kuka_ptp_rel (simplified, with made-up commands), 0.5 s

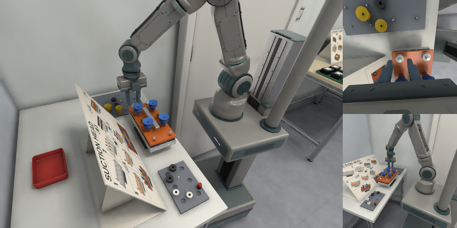R joints -5 21 -22 117 10 44 58, 480 -106 122, 0 -2 -100, -99 -17 0, 33. Torso joints 526. Base. Camera 586 591 621, -30 -72 -63, -94 33 7

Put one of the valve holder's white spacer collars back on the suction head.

PTP_REL {A1 -12.31, A2 -11.14, A3 1.92, A4 0.93, A5 -6.19, A6 9.35, A7 18.01}
